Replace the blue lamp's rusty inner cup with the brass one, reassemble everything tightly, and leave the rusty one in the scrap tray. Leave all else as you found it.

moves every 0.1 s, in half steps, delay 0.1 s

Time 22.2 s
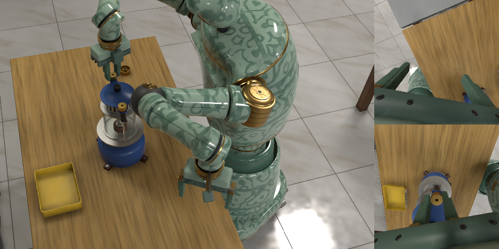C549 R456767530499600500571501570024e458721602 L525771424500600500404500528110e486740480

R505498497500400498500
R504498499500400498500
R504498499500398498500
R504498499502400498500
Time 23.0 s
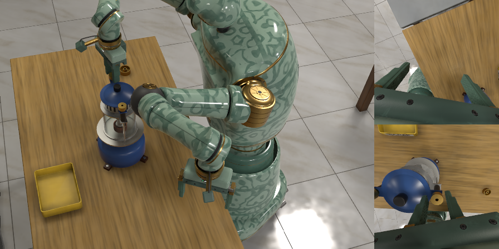C549 R457767529500600499442500581036e459718602 L525771424500600500404500528110e486740480

hold
R502498500500500500500
hold
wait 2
R500500500500544500500
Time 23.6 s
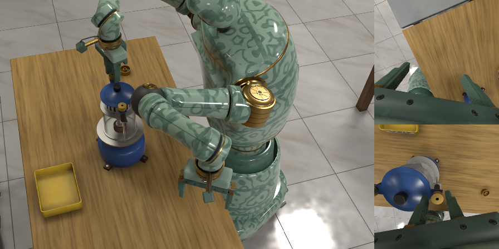C549 R457767530500600500441500581036e459718602 L525771424500600500404500528110e486740480

R500500500500590500500
R502500502500602500500
R502500502502604500500
R502500500502604500500
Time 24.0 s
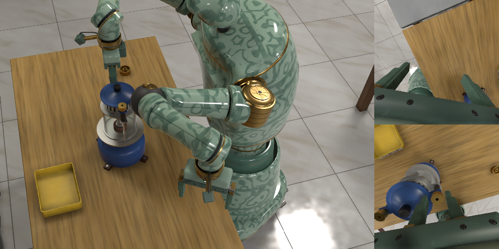C549 R457767530500600500490500600036e459719602 L525771424500600500404500528110e486740480

R502498500500604502500
R502498500500604502500
R500500500500604500500e494512499
R500500500500606500500
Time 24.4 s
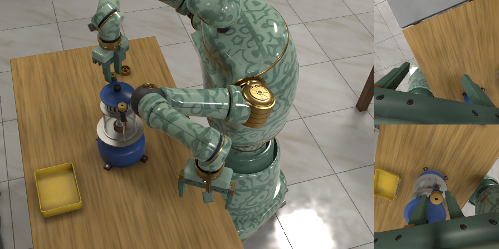C549 R457767530500600500572500569036e458721602 L525771424500600500404500528110e486740480

R502500500500604500500
R502500502500604500500
R502498502500604500500e492516499
R502498500502604502500
